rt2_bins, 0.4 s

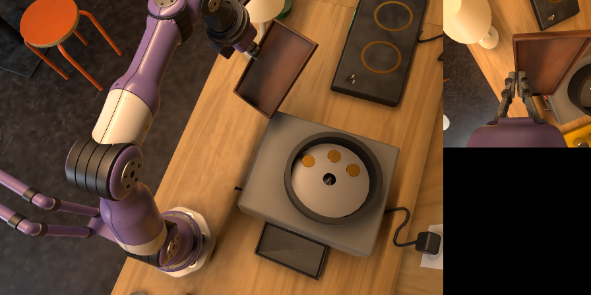R 386 -39 222, 31 -19 -93, -37 -93 6, 4. Camera 62 -181 730, 23 24 -94, 37 -92 -14

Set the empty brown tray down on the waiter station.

0 121 165 91 148 170 164 255
